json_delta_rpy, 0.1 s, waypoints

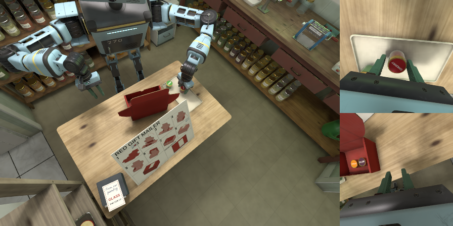R 461 -231 146, 33 17 -93, 6 -99 -16, 28. L 515 271 34, -1 1 -100, 98 19 0, 56. Base. Camera 988 -118 950, -34 24 -91, 38 92 10

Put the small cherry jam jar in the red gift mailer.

{"right": {"position": {"x": 0.2, "y": 0.0, "z": -0.1}, "rotation": {"roll": -0.2, "pitch": 0.8, "yaw": 0.1}}, "left": {"position": {"x": -0.4, "y": 0.2, "z": 0.5}, "rotation": {"roll": 0.0, "pitch": -0.1, "yaw": 0.0}, "grip": 0.47}, "base": {"forward": -0.2, "left": -0.2, "turn_left": 0.0}}
